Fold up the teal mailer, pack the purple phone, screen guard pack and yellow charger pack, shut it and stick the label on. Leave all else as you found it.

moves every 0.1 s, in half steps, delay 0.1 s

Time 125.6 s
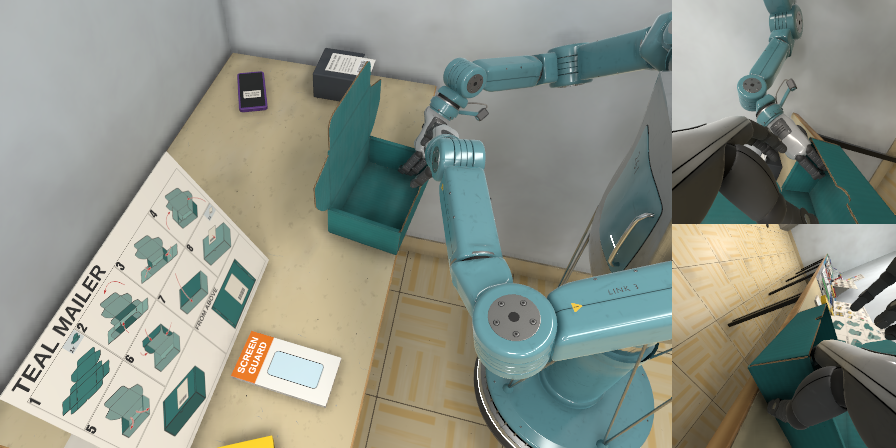C552 R539706454460591515464500407006t516540624i520561624m504561626e629670496 L542678424465587534462521410080t515501624i521406625m504406625e549639318

L555600447503504530500
L521612484491508536500
L483606521480510539500
L471576532480510530500
L484534519
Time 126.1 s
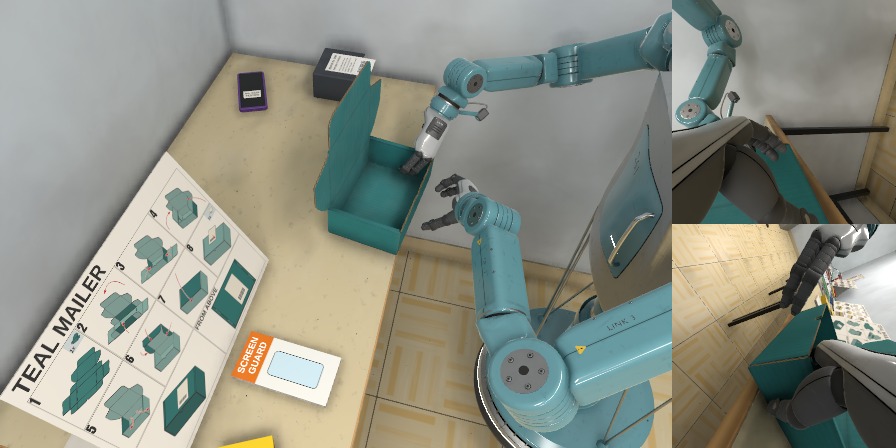C552 R539707454460591515464500407006t516540624i520561624m504561626e629670496 L547702418443575534453504412080t515501624i521405625m504406625e558656308

L487506507
L479500507
R492504498 L470500505
R479504492500498500500 L470500498500496500500
R462504486500496500500 L466500487500494500500
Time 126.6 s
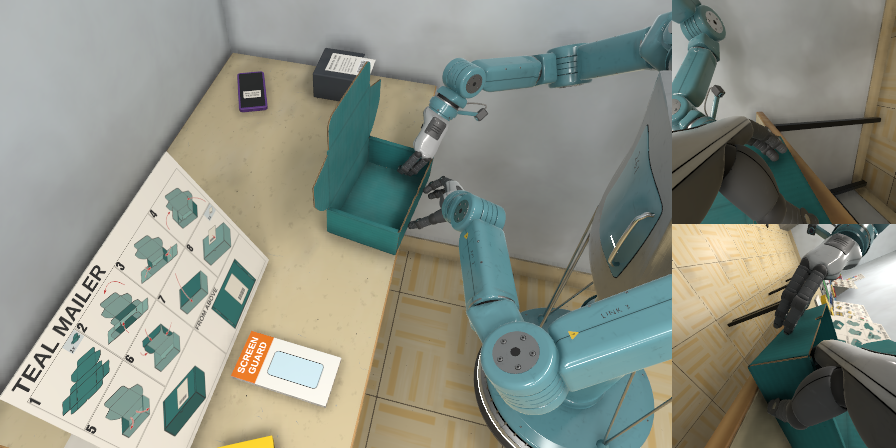C552 R538707454460591515464500407006t516540624i520561624m504561626e629670495 L542704420442574533452500413080t515501624i521405625m504406625e556656313

R452504480500494500500 L459500484500494500500
R445504479501492498500 L453500481500494500500
R439502479501492498500 L450502479500492500500
R436502477500492500500 L446500478500492500500
R436502475499492502500 L445500477500492500500
